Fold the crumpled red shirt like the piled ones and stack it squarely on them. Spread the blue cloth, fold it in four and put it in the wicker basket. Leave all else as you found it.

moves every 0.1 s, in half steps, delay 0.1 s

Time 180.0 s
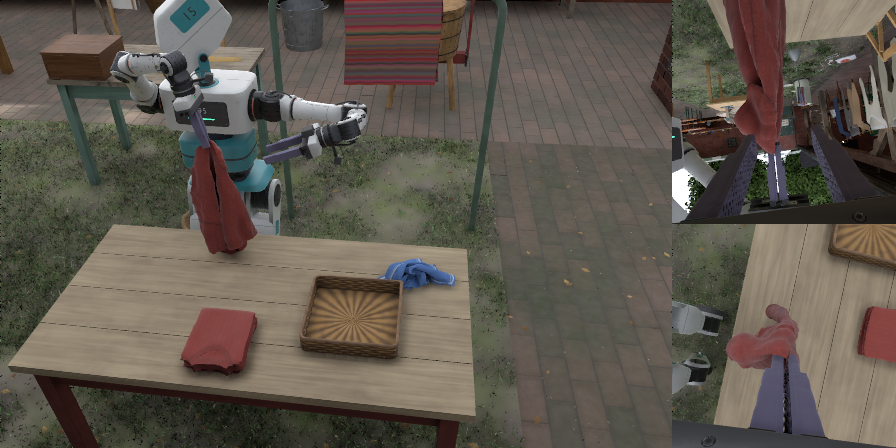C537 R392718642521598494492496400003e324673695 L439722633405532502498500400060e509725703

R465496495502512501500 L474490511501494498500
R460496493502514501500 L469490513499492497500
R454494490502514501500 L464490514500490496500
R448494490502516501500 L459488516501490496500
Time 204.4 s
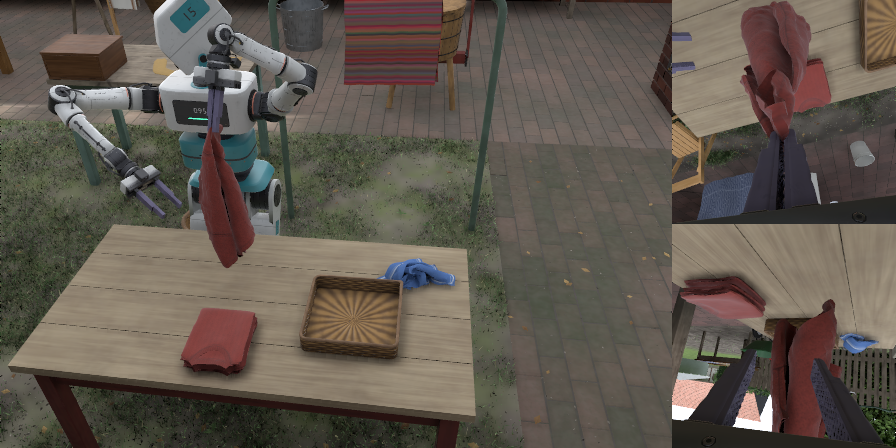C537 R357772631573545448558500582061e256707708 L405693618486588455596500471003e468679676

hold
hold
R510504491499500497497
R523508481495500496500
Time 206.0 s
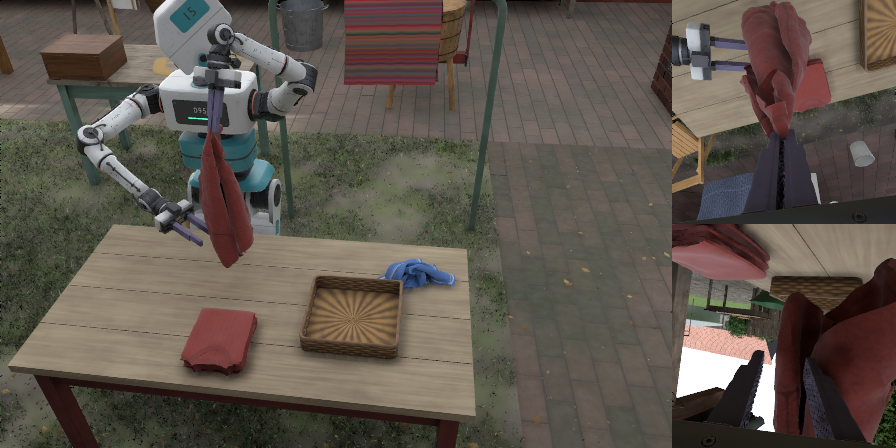C537 R392782604579518441559500580044e285734681 L405693618486588455596500471003e468679676

R535506471497500497500
R525504480497500497500
R513502488
hold
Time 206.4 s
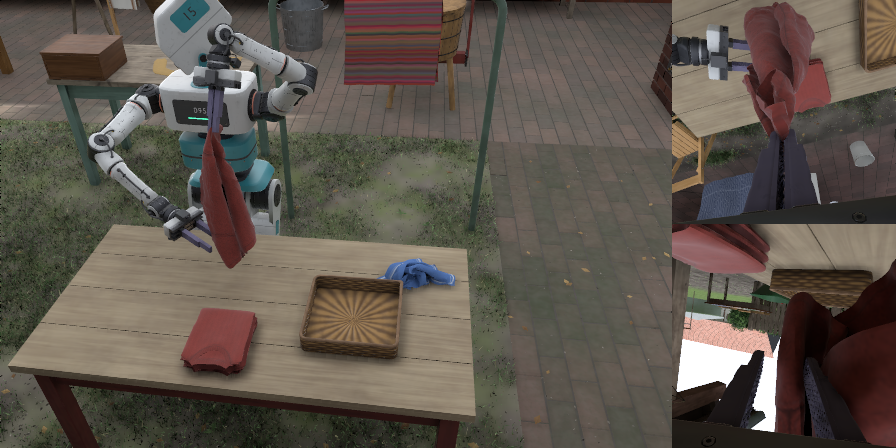C537 R398783599580515441559500580044e291738679 L405693618486588455596500471003e468679676

hold
R499500502500500500476
hold
hold
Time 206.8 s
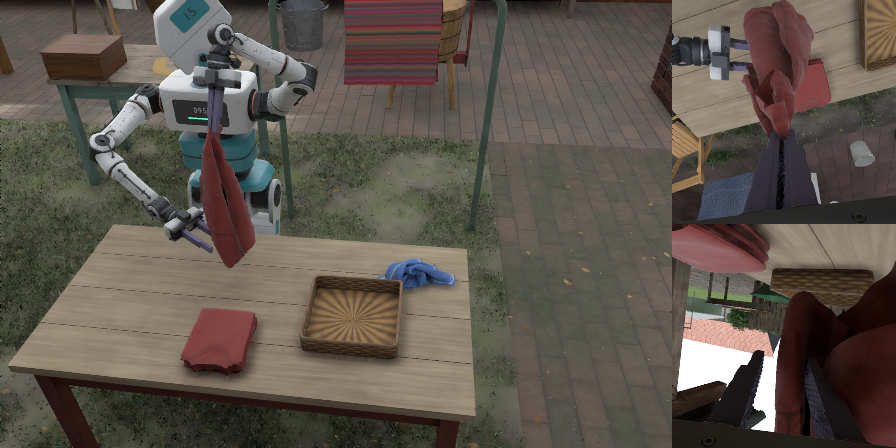C537 R398783599580515441559500580039e291738679 L405693618486588455596500471003e468679676

hold
hold
hold
R500500500500500500490
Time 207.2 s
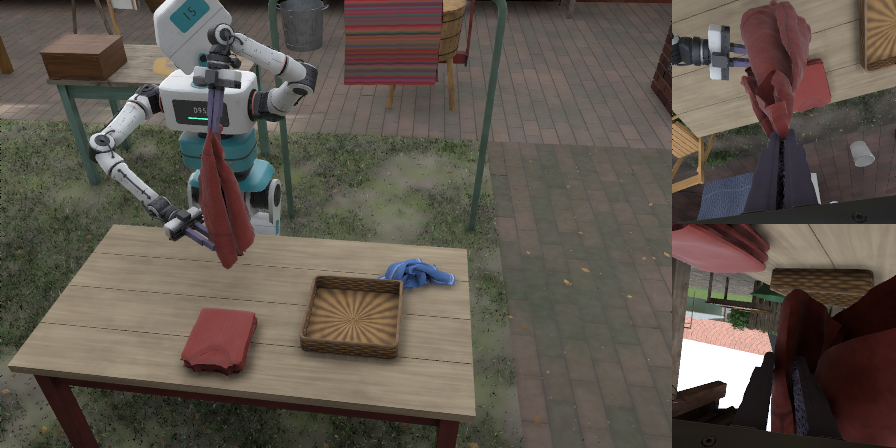C537 R398783599579515441559500580011e291738679 L405693618486588455596500471003e468679676

R500500500500500500490
R500500500500500500495
R500500500500500500495
R500500500500500500495
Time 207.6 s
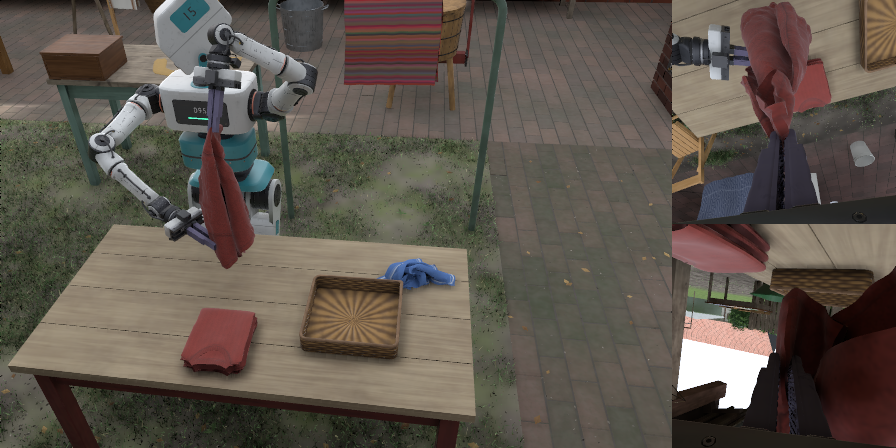C537 R398783599579515441559500580003e291738679 L405693618486588455596500471003e468679676

hold
hold
hold
hold
hold
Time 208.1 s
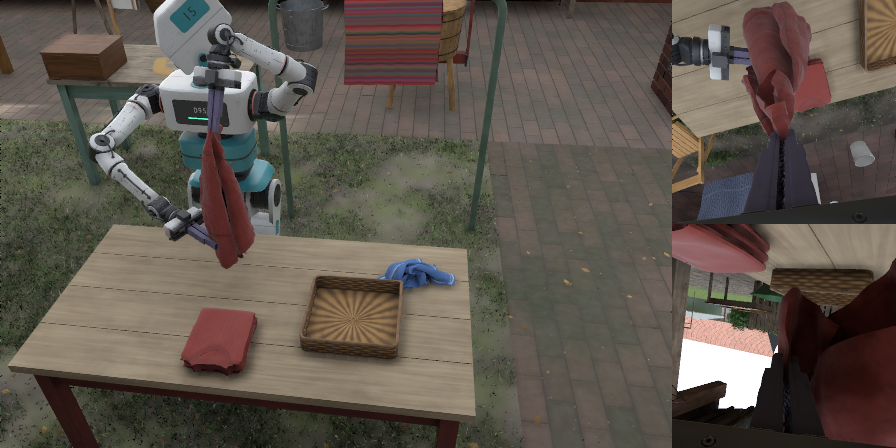C537 R398783599579515441559500580003e291738679 L405693618486588455596500471003e468679676

hold
hold
hold
hold
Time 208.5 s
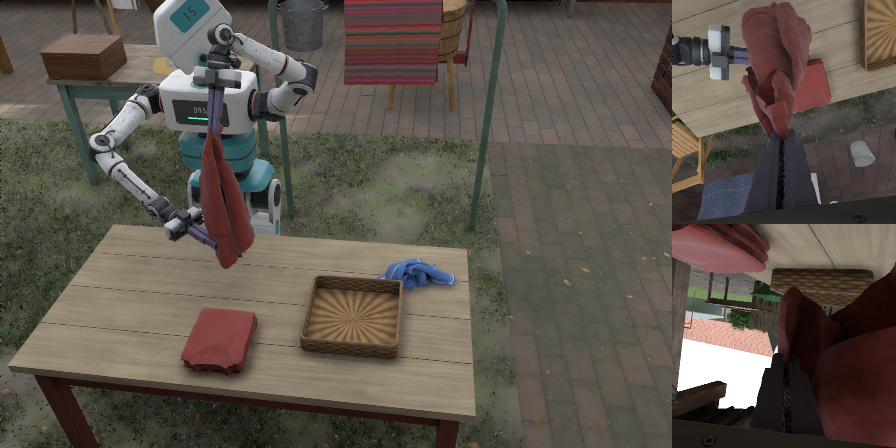C537 R398783599579515441559500580003e291738679 L405693618486588455596500471003e468679676

hold
hold
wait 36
R482498501500500504500 L500500500498506499500
R464494505501498507500e471468508 L500502500499510497500
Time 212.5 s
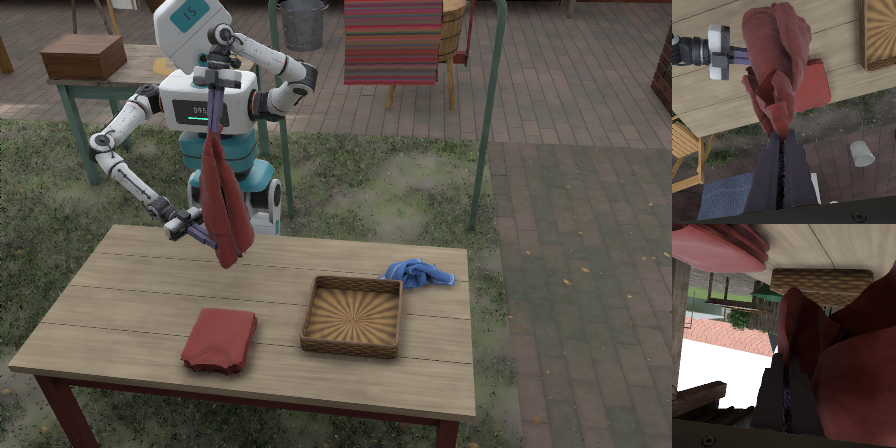C537 R395783599579516441559501580003e290737679 L405693618485588454595500468003e468679676

R449492508503498510500 L498502499499512497500
R447490509502496512500 L498504499497516497500
R442488509503496514500 L499506497497518497500
R436486509502496516500 L497506497497518497500
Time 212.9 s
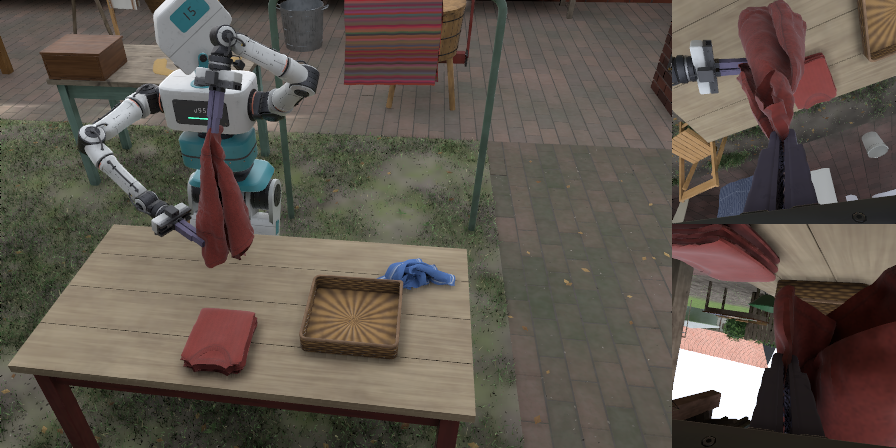C537 R383780601579525443557505582003e282729682 L405694617482587455590497457003e470681676

R432484509502496516500 L494506498497518497500
R429482510502496516500 L493508497497520497500
R426478511503496519500 L493512495497522497500
R426476511503494519500e491410527 L494514493495522496500
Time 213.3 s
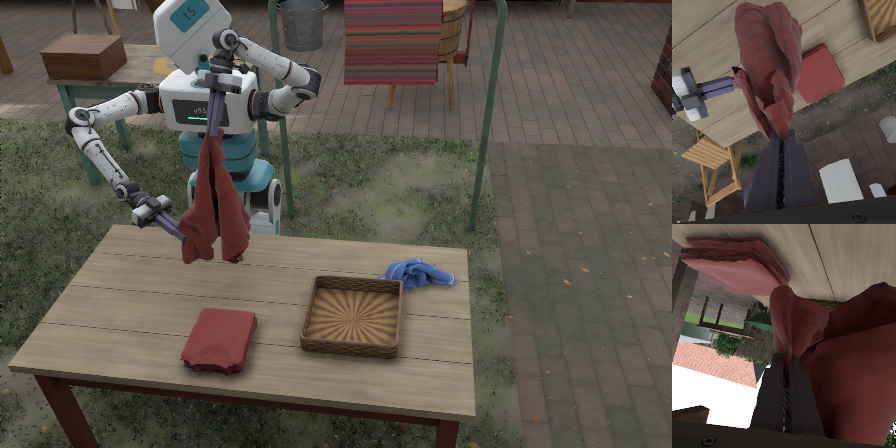C537 R367776604576536446554511584003e276712687 L403697616477587456582493443003e471683674

R425472511503494520500e494418530 L494514493495524496500
R422470512504496521500e495422535 L490514492495526496500
R422466512504496521500e498426536 L490516492496526494500
R424466513504494521500e493442538 L490518492498526495500
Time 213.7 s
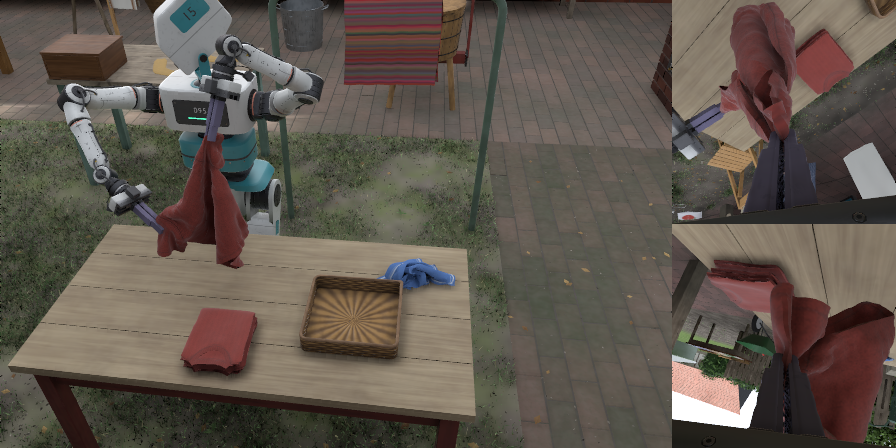C537 R352770606572547449549516586003e274695695 L401700615473586458571488430003e472687673

R424464513504494521500e482460540 L488520491497526497500
R425460511504494523500e477468542 L488520491495526496500
R428458512504494523500e480472539 L487522490495526496500
R431456511504494523500e486474535 L487524490496526494500
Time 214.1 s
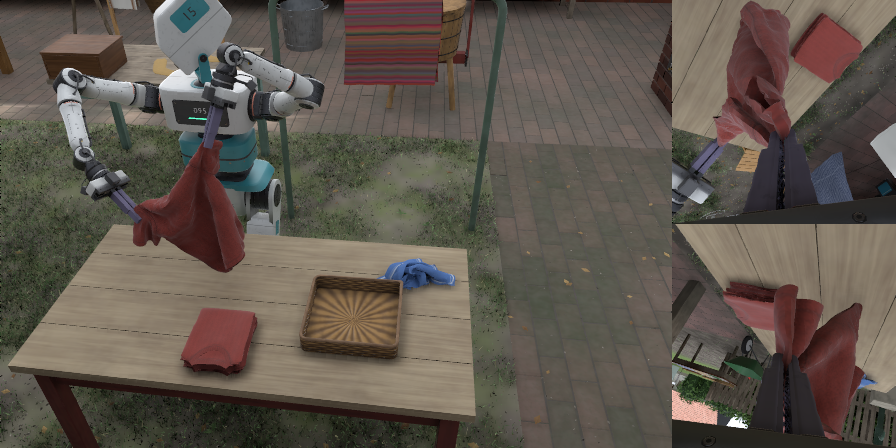C537 R335761609565560454542522588003e270688704 L399704613467586461555484418003e473690671

R431456511504496523500e492474531 L487524488496526494500
R434454510504496523500e495476528 L486524488495526496500
R440454510504494521500e497480523 L487524488495526496500
R444452510504494521500e499484519 L487524488495526496500
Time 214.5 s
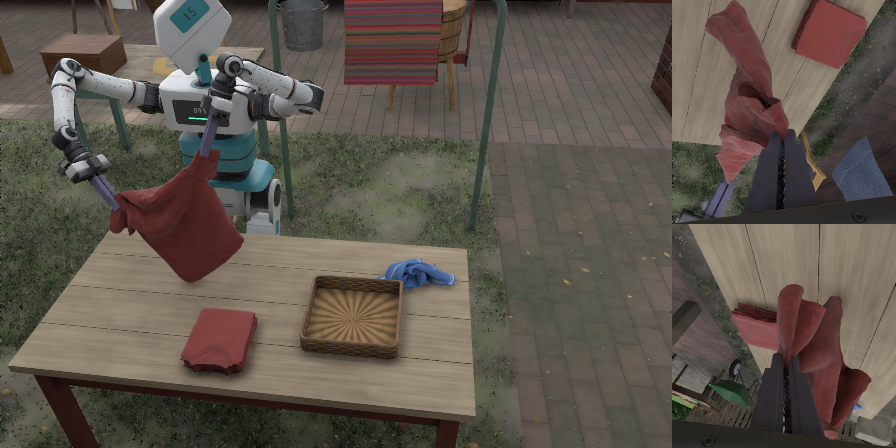C537 R319750612555573459534526590003e268682711 L396710610463586466534479408003e472694669

R449452510504496521500e498488516 L486524488495526496500
R453450509503496520500e497494512 L485526490496526494500
R456452508503494520500e500496506 L485524490496524494500
R460452508503494520500e502498501 L486526488497522497500
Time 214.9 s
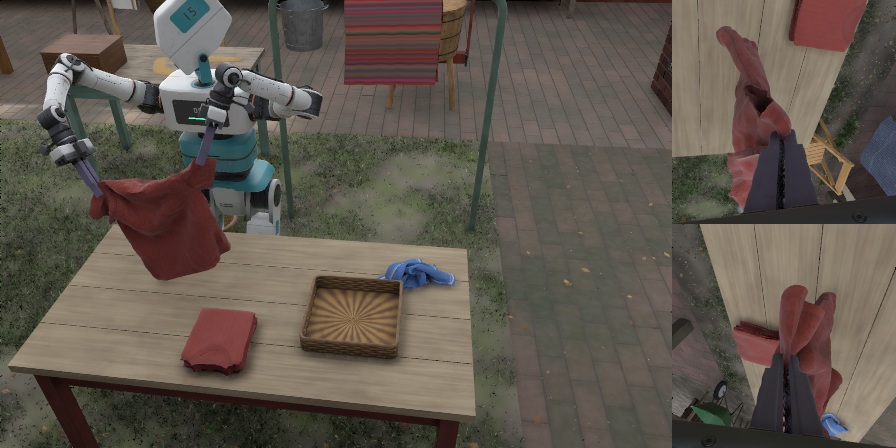C537 R309739614544582462526529592003e267681714 L392716607460587471515475404003e470697666

R465452506503496519500e503496497 L487524488497522497500
R470456505504496517500e506496496 L489524489495522496500
R476458506502496516500e509496493 L487522490495520496500
R478460506502496516500e511496494 L488522491497518497500
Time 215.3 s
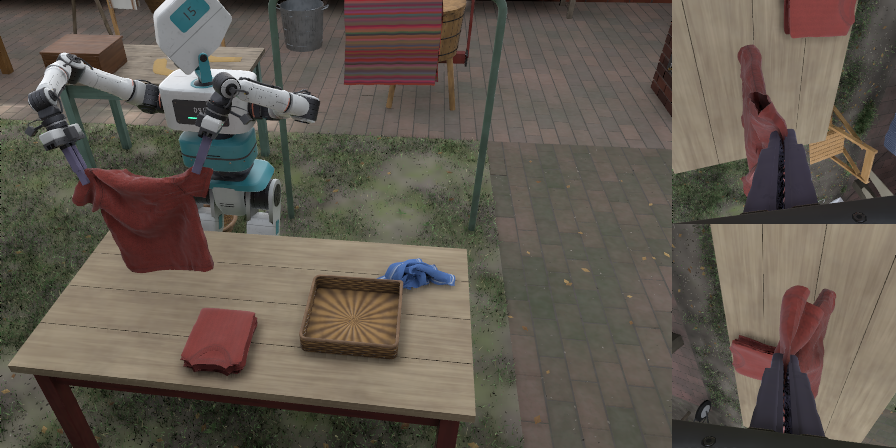C537 R303730615535587465520530593003e268680713 L390721605458587475500472404003e468699664

R481462503503496514500e513496490 L488518491497516497500
R486466503502498512500e511498489 L490518492497514497500
R488472502502498512500e512498492 L492516493499514497500
R490476503503498510500e514496493 L494514493499512497500
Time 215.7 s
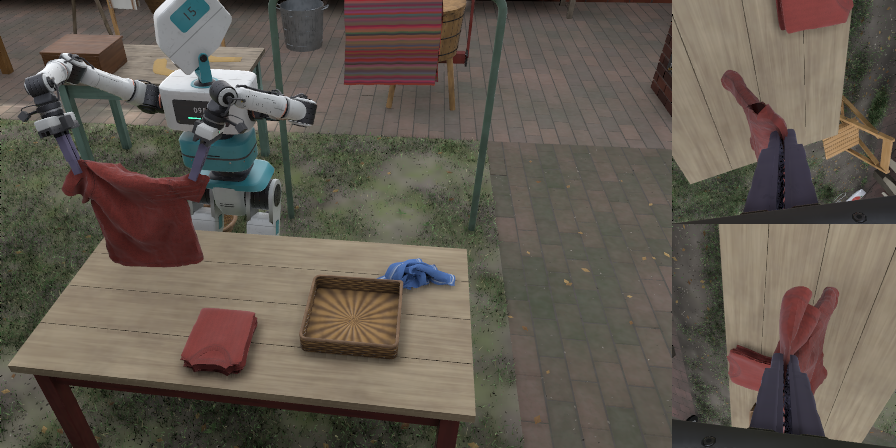C537 R299722616526591467515530594003e271679711 L387725603457588479487471405003e466701662

R496486500e509498495 L495508496
R499496502499500502500
R500500500
hold
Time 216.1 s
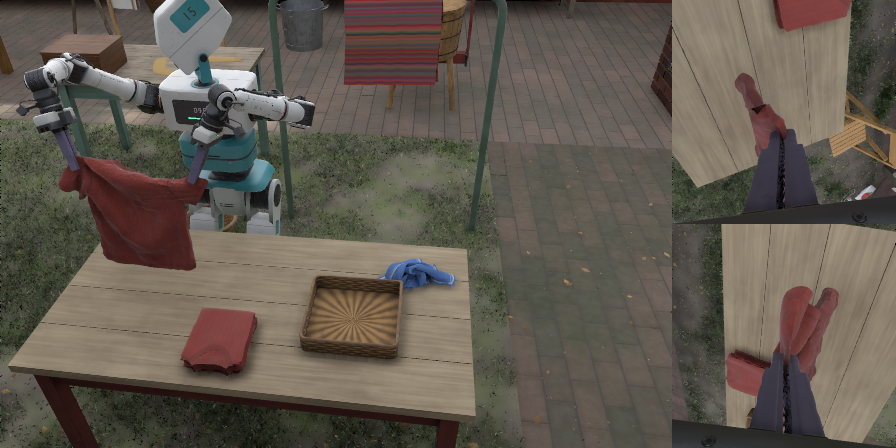C537 R299721616525591467514530594003e272679710 L387726603458588479486471405003e465701661

hold
hold
hold
hold
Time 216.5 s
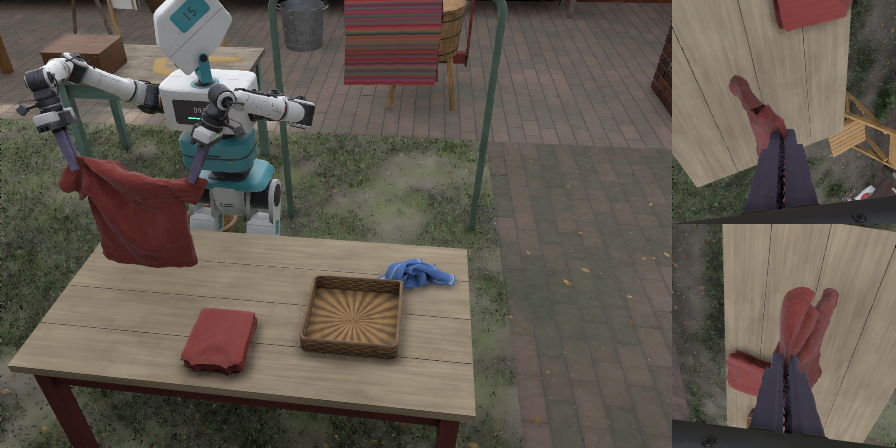C537 R299721616525591467514530594003e272679710 L387726603458588479486471405003e465701661

hold
hold
hold
hold
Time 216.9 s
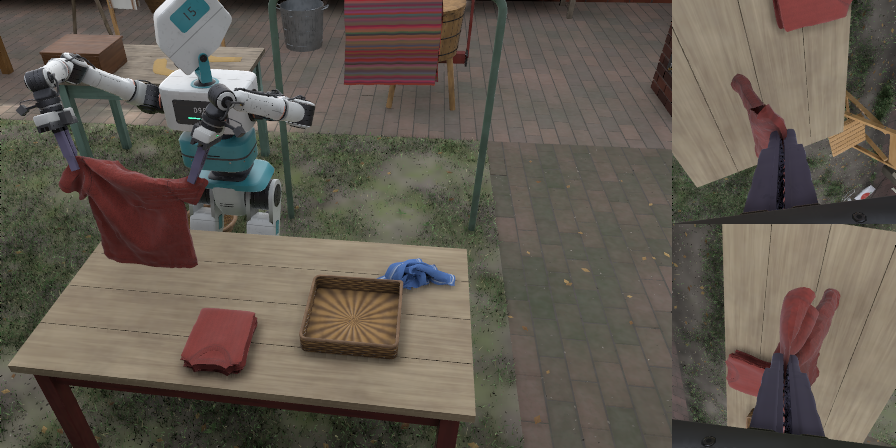C537 R299721616525591467514530594003e272679710 L387726603458588479486471405003e465701661

hold
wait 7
R497500475491498501500 L500500474491500501500
R495500448482498501500 L497500447482500501500
R493502437480500503500 L496504436480500503500
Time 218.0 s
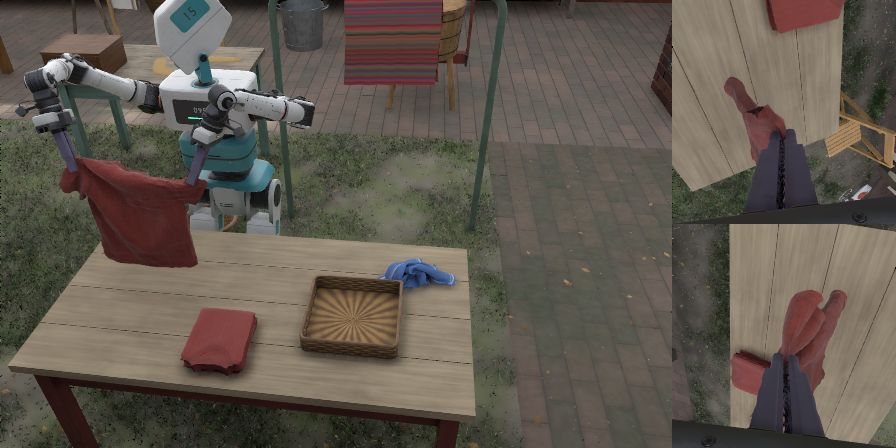C537 R298721609525588460513538592003e272680709 L386726596457586472486463408003e464702661

R495504438479500504500 L495504438478498502500e497504497
R494504439477500504500 L496504440476498501500e499504497
R493506441478502502500 L496504440476498501500e499508497
R491508441477502504500 L496508440478498502500
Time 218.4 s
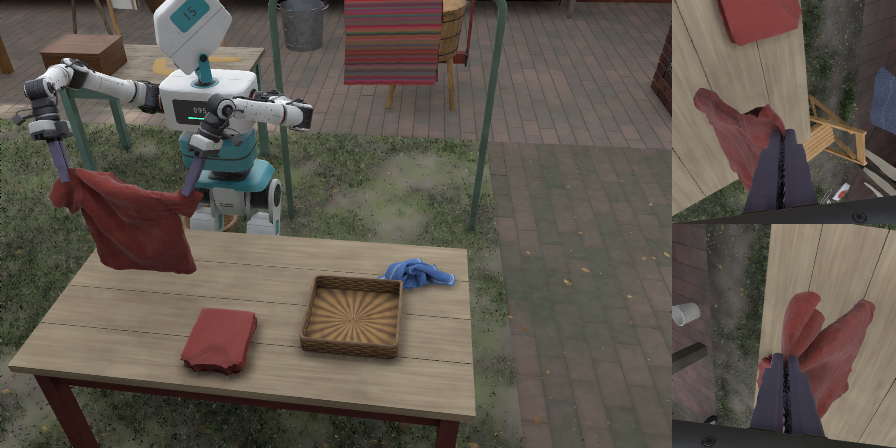C537 R296722595522581446513552584003e273683705 L385727582457579457488448416003e463704660

R494508439475500503500 L496508440476498501500
R494510444475500503500 L497508443476498501500
R494510446475500503500 L496510447476500501500
R492512445477500504500 L494512446476500501500
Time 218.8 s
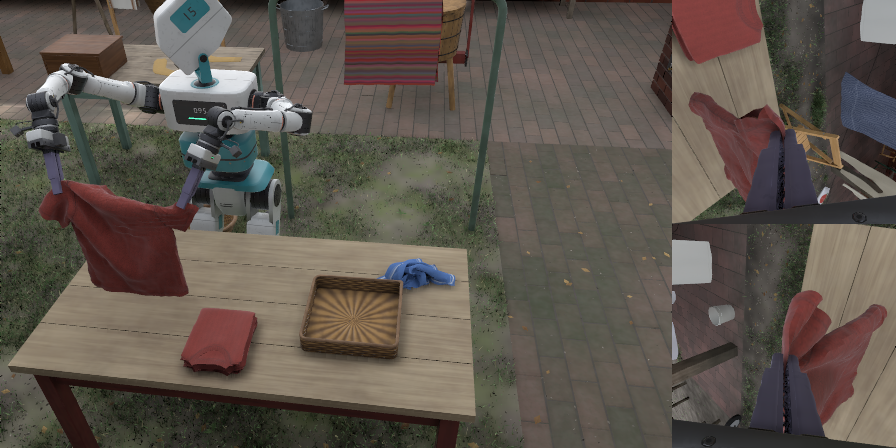C537 R295724584520572434511566575003e272686703 L384729571456571445488435425003e463708658

R494516446480500503500 L494516444478498502500
R493522443481500503500 L493522443481498503500
R491530442484500502500 L493530443484500502500e487520490
R491540442484500502500 L491540442486500503500
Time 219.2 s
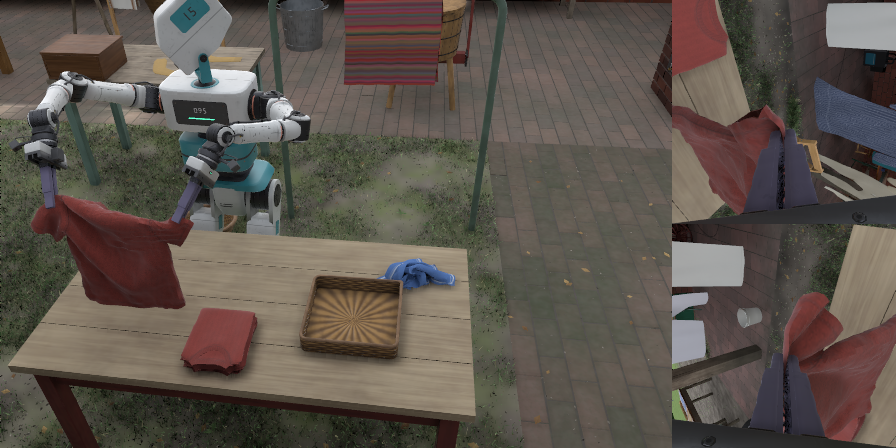C537 R293730570519562424509576564003e273693697 L382735557455561435490424436003e461712656

R492546445484500502500 L492546445486500503500
R494550457485500500500 L494550457486500503500
R495550470487500501500 L497548471486498503500
R497550490 L500548489493498501500
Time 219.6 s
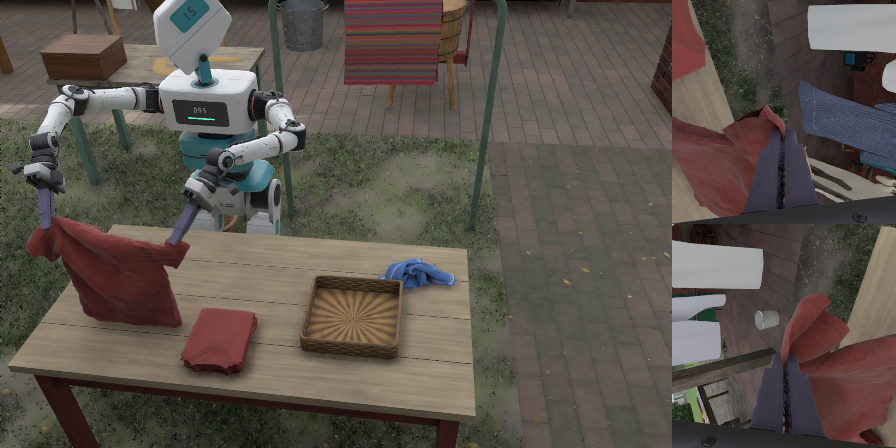C537 R292742562518554418508582556003e273702692 L381746549454554429492418443003e458720655

R501550509503502499500 L501548507503500499500
R504550527509502499500 L505548526507500499500
R505550541511500500500 L506550539510500497500
R508552551512500498500 L507550548512500498500e532506513
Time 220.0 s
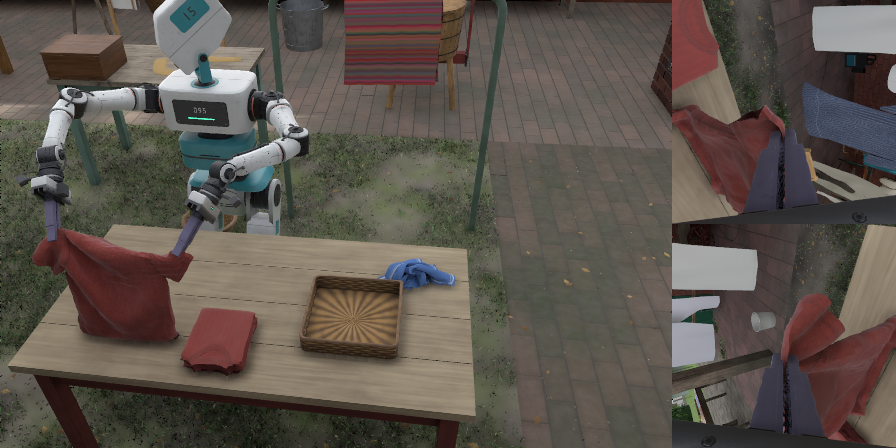C537 R293752567518558421509579560003e270702694 L382756554455558432491421439003e462724656

R508554555510500497500e473494526 L508550551512500498500e532504513
R508554555512500498500e470504527 L509548549512500498500e530508512
R507552552512500498500e469514524 L508550551512500498500e527510513
R507552552512498498500e469518524 L508550551509500499500
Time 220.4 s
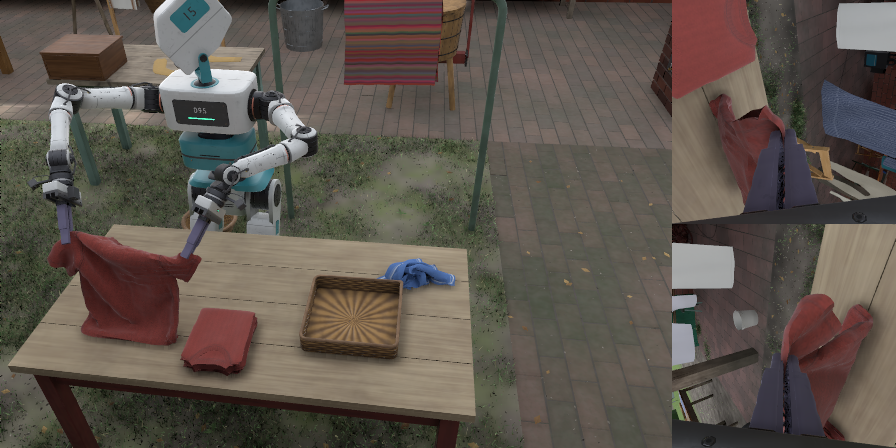C537 R295765580519565426510573567003e264702700 L384768566456564437490427433003e469726658

R508554555512498498500e468522526 L507550552511500500500
R509554559511500500500e468524526 L508552555512500498500
R509554559509500499500e470522527 L507550557512502498500
R508552561510500497500e472522527 L507550559512502498500
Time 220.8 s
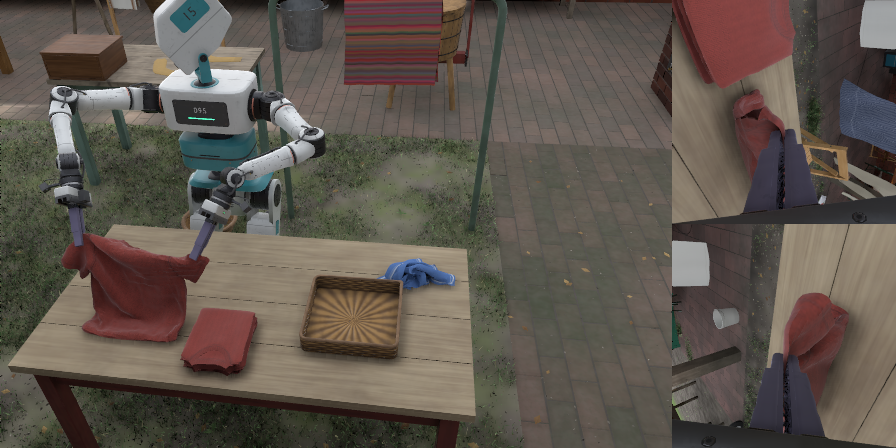C537 R296775592519569430511569572003e257707706 L385778577456568442489432428003e475728662

R510552562512500498500e474522526 L509550559512500498500
R511552565512500498500e477520525 L510548560510500497500
R509550564512500498500e476526527 L510548562510500497500
R509548564512500498500 L508546561512500498500
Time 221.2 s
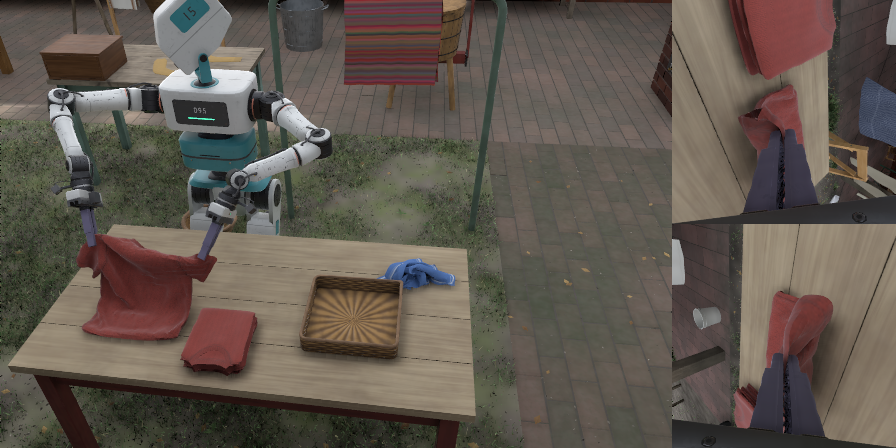C537 R299788607520575437512562578003e252712712 L388790592457574448488438422003e480731665

R510546562512500498500 L509542559512500498500
R510546562512498498500e481526525 L509540559512500498500
R510544560512498498500e481530527 L509540558512500498500
R508540561510500497500e487520523 L509538559512500498500
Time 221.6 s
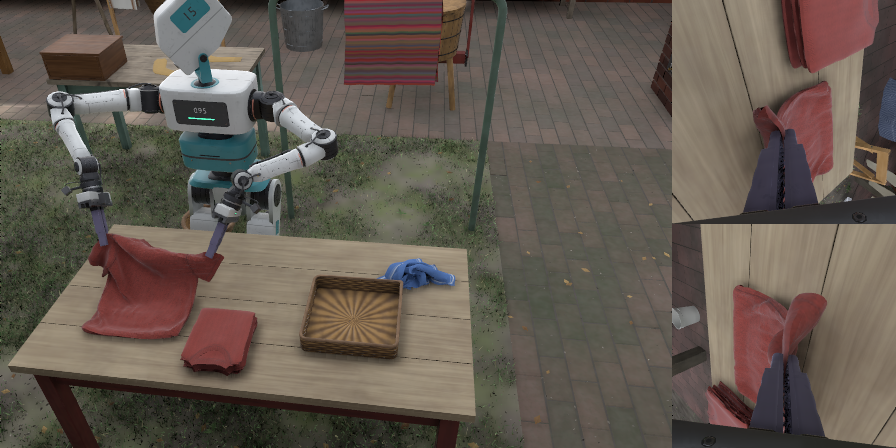C537 R301797621522579443512555582003e248717717 L390799605459579454488445417003e484734668

R508538561509500499500 L509536559509500499500
R510536562511500500500 L509534559509502499500
R511536565512500498500e488524525 L510534562512502498500
R509534564512500498500e485526531 L510532562512500498500
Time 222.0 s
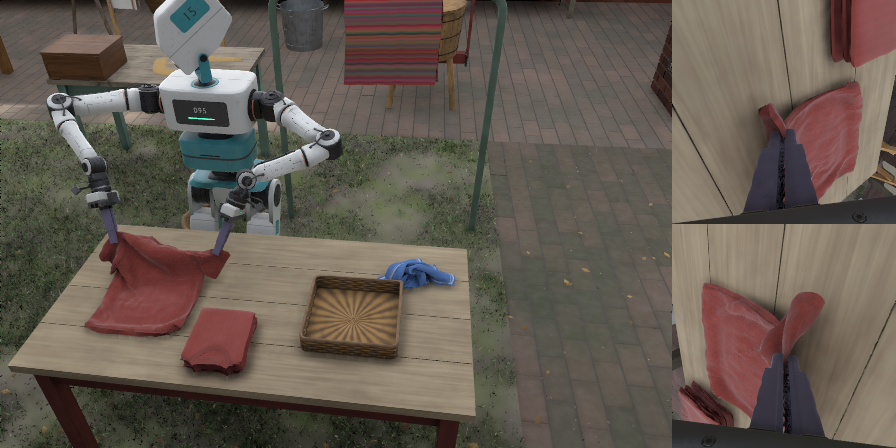C537 R303806635522583449513549586003e245721723 L392806618459582460487451414003e488736672

R507534563510500497500e489516528 L508532561510500497500
R510532560510500497500e490512526 L509530559510500497500
R509530558512498498500e491508522 L507528557512500498500
R508530555511498500500 L507528552511500500500
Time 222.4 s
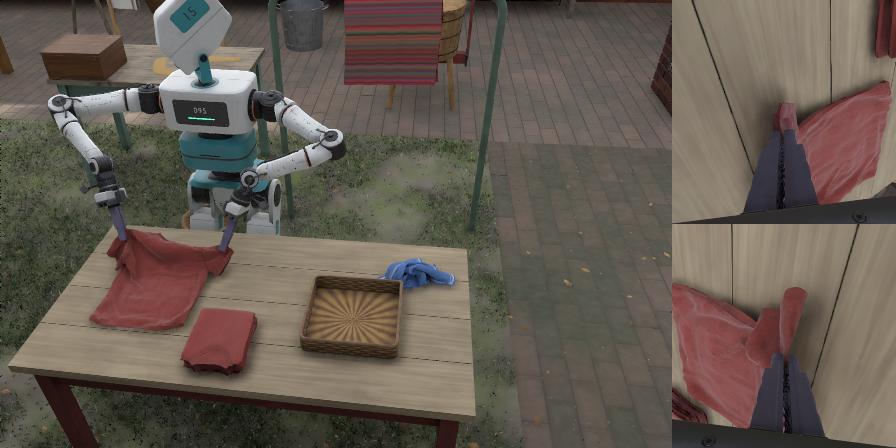C537 R305812648524586456513542590003e243724729 L394813631460585466487458410003e490738675

R508528551509500499500 L507526548509500499500
R507528546510500497500e493518517 L506526545510500497500
R505524541512500498500e498518516 L506522539510500497500
R504522534509500499500e498514510 L506522535509500499500
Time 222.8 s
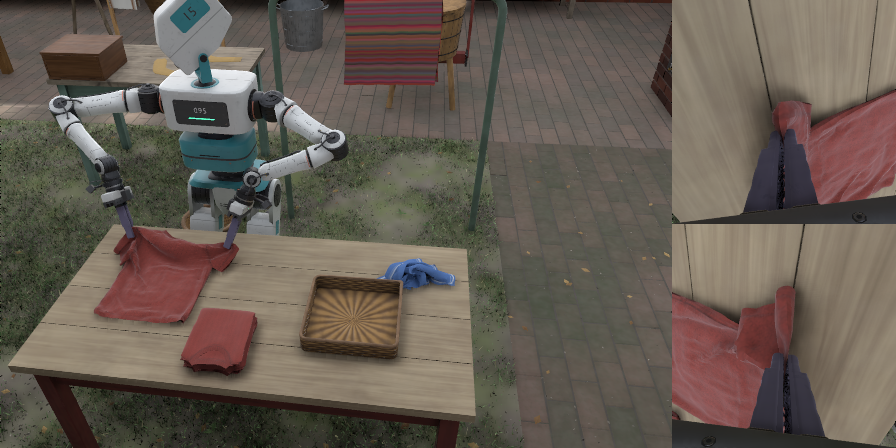C537 R306818658524589462514536592003e242728733 L395818641461588472486464408003e492740676

R505520530506500500500e496506509 L505520530506500500500
R506520528504500500500e497504507 L504518527504500500500
R504518523e500506506 L504518523
R502518516503500499500e500502500 L503518514503502499500
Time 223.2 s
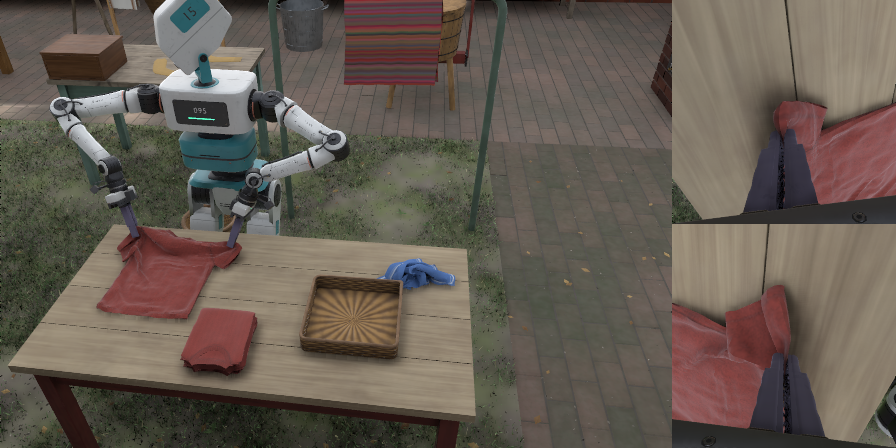C537 R307822663524590464514533593003e241729734 L396822646461589474486467407003e493741678

R501518507e502504494 L500518506
R500520500e501512496 L499520504
R500522500 L500520500
R500522500 L501520498
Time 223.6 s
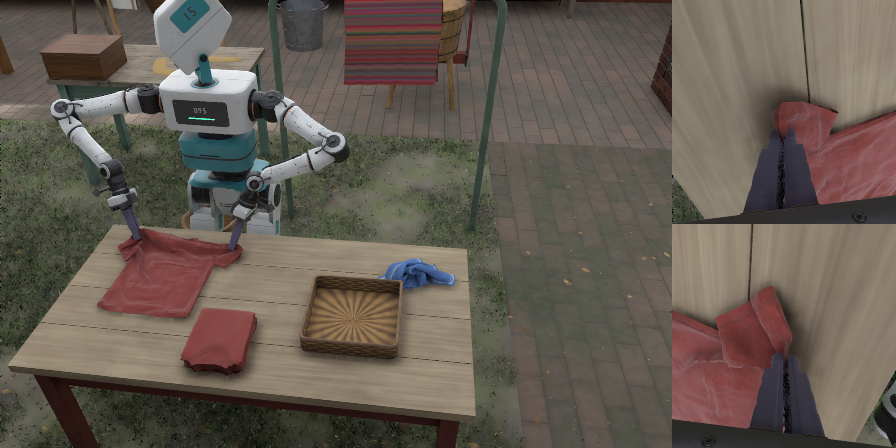C537 R307827664525590465514532594003e242731733 L396827646461589475485468407003e492743678

R500520500 L501520498
R500512500 L500514500
hold
hold
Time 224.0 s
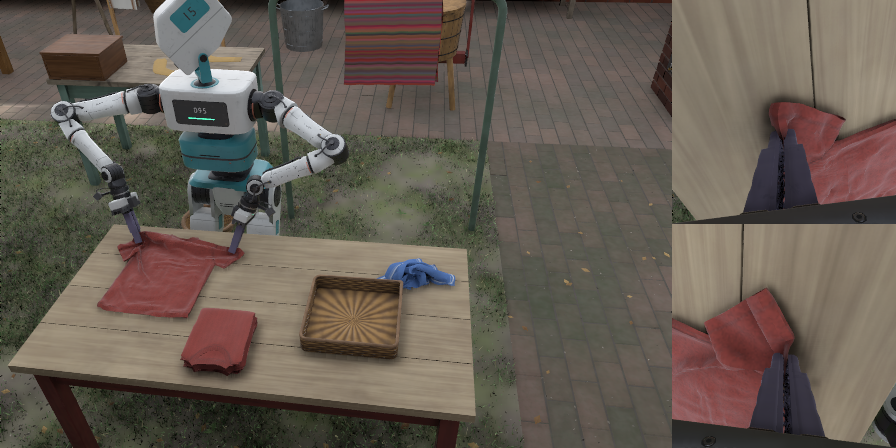C537 R307829664525590465514532594003e242732732 L396829647461589475485468406003e491744678

hold
hold
R500500500500500500517 L500500500500500500517
hold
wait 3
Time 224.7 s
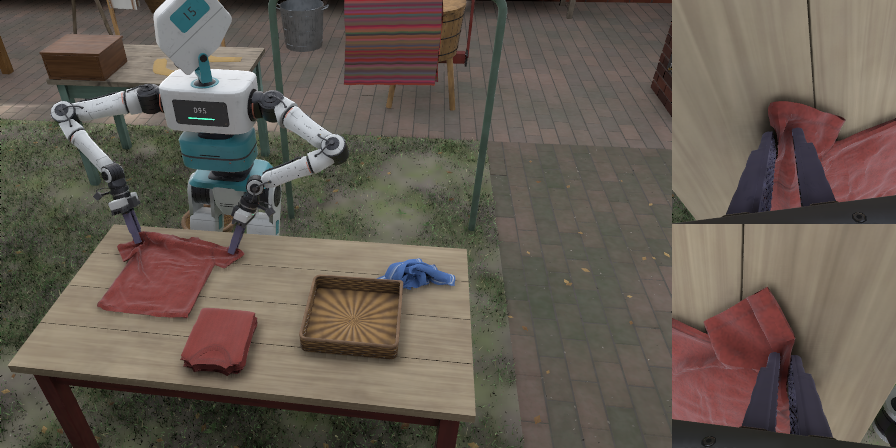C537 R307829664525590465514532594020e242732732 L396829647461589475485468406020e491744678

hold
R496484500500500500505 L504484500500500500505
R491458501 L512458498
R490440503500500500504 L515440495500500500505
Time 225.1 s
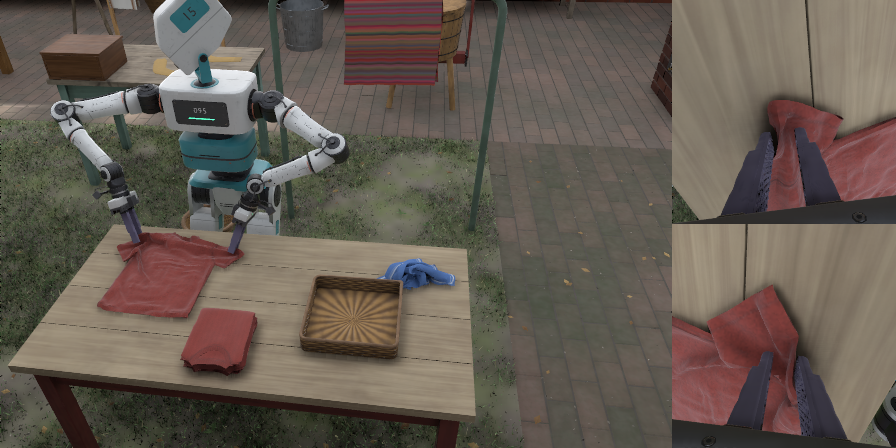C537 R306823664525590465514533594029e241731735 L397823646461589475485468406029e493742679

R490438503 L512438496
R493444501499494502503 L508444497502494501500e510470506
R497452501497486507500 L504452495506484502500
R501456498496478511500 L500456494507476503505
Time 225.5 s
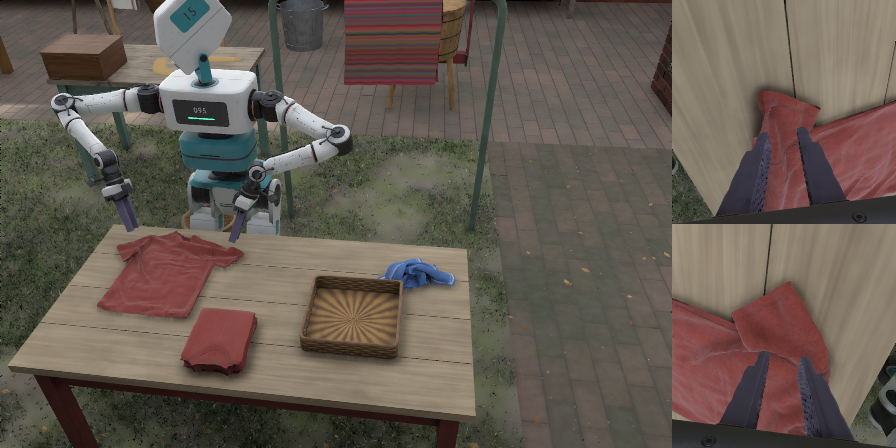C537 R305811664524591465506534594032e240727741 L399811645462589475494470405034e496736680

R501458496496474511500 L501458492510472502500
R501460496496474511505 L500460489510472502500
R502462494497474514500 L499462487509472504500
R505462493497472514500 L499464487511470504504
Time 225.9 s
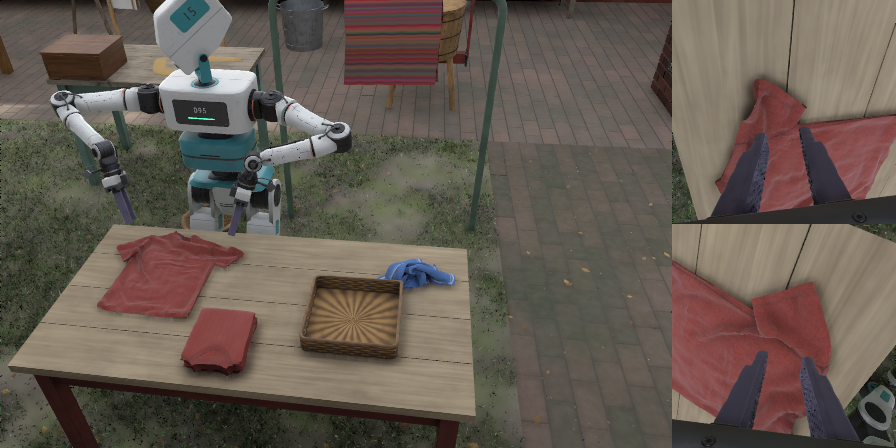C537 R305803663522592467486537592037e240725740 L399803643466590473512476404035e495733679

R505464493495472513500 L500464485511470504500
R503466493495472513504 L498464484509470504503
R504466491495472513500 L498466484510470502500
R506468490495472513503 L499468482510470502500
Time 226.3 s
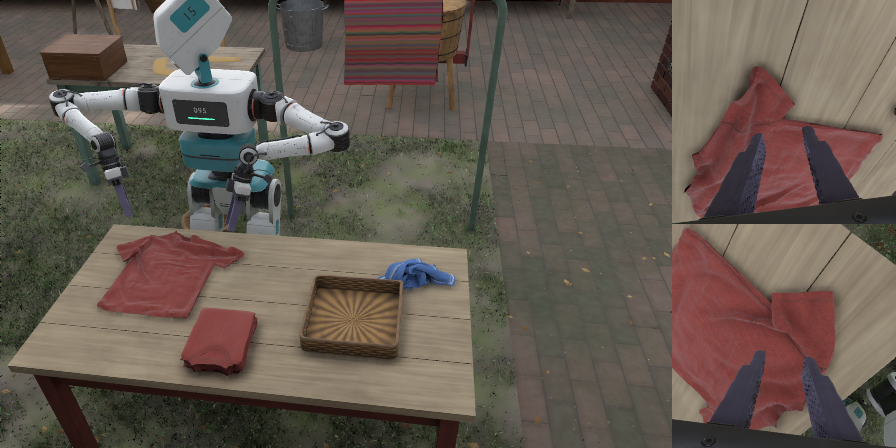C537 R306794662520593468460537584044e241722737 L399794639470592473538486409042e492731676

R506468490495472513500 L499470480509470504500
R506470490495472513500 L499470482509470504505
R506470490495472513500 L499468482511470504500e485480483
R506470490497472514505e505478483 L499468480511470504500
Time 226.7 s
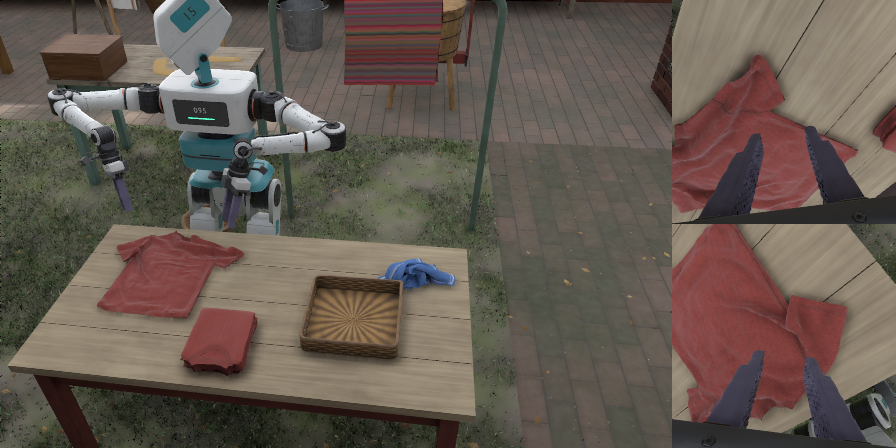C537 R307788659517593469439535571049e242720733 L398787635473593474559494419047e489728673

R506468490497472514500 L499470480509468504500
R506468490495472513500 L499470482509468504503
R506470490496472511500 L499470482508470501500
R506470490498472510500 L497468481504470500500
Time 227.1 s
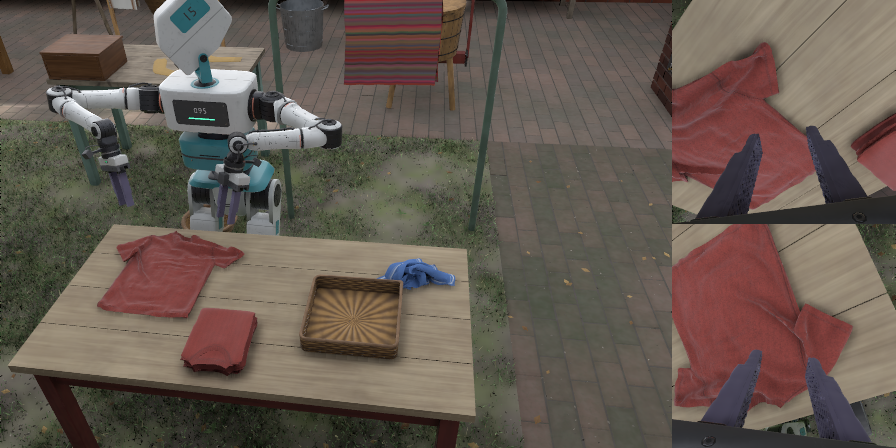C537 R309781657515594469424531557049e244715729 L398781632477594475574500433050e486724669

R510470487498472510500 L497470480502468501500
R510470487499472513500 L497470480502468501500
R512470487499472513500 L497472481503470499500
R512472487498472510500 L495472481501470498500
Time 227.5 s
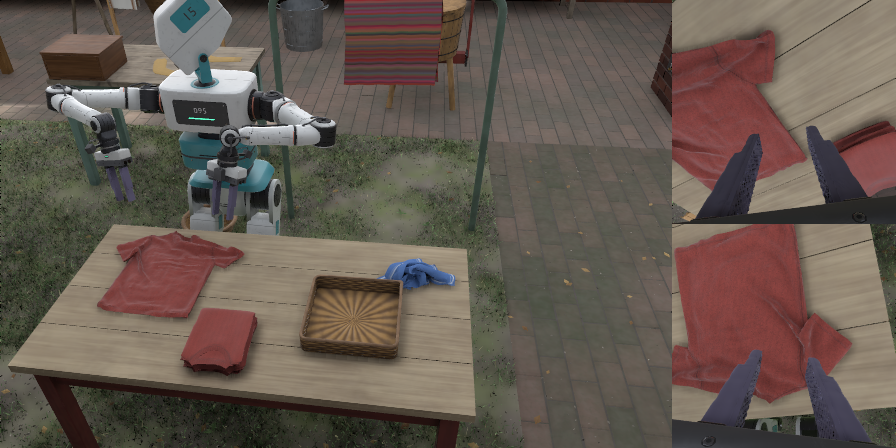C537 R311775655513595472411524539049e246711724 L398775627484595472588501453050e480721665

R512472486498472510500 L493470480500468500500
R515472484498472510500 L494472478500468500500
R515472484500474511500 L496474479503470499500
R515474484500474511500e519476475 L496474479503470499500
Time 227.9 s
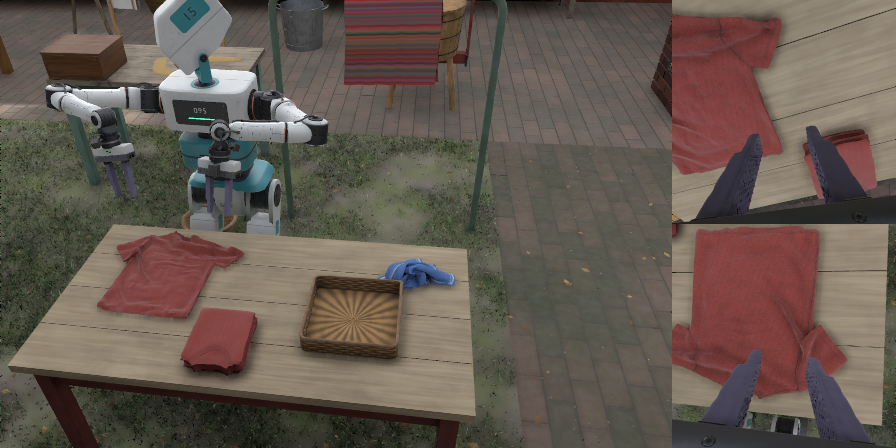C537 R314768651511596474403516516049e249708718 L396768622493595470598501478050e474717662

R513474484498474510500e520476478 L494474478500470500500
R516474483498474510500 L493474480500470500500
R517476483498474510500 L493476480501470498500
R517478483498474510500 L492476477501472498500
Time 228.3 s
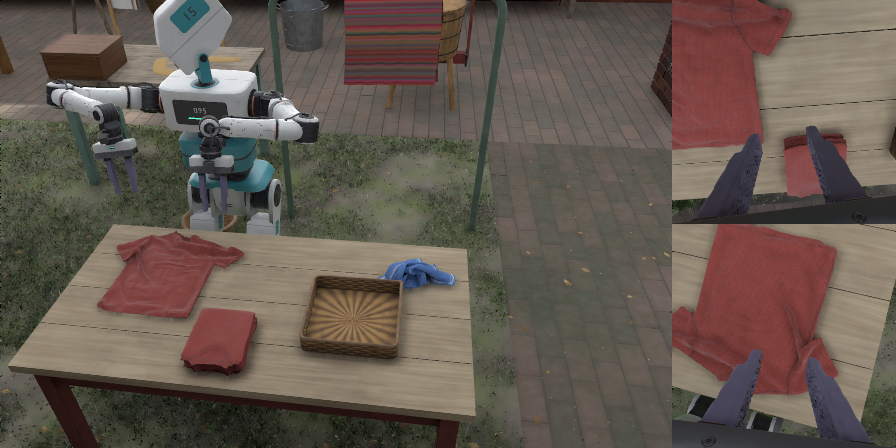C537 R317763648509596475400509499049e254703713 L395763618499595469600500499050e466714658

R516478483499474508500 L492478477502472501500
R516476483499474508500 L493478480502472501500
R516478483498474510500 L493478480500472500500
R514484486499482508500 L494484483500478500500e474480496
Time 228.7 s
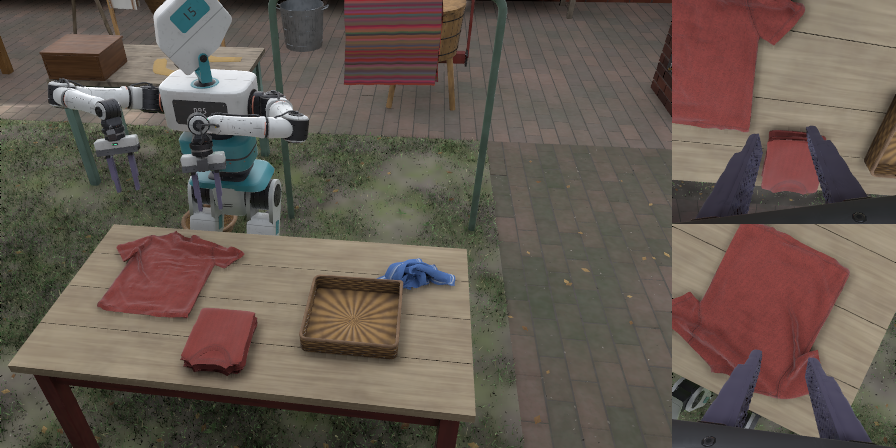C537 R321758644507597476402502478049e258700708 L393758613506596471598500521050e458710656

R507492494500492504500 Le489486500
hold
hold
hold
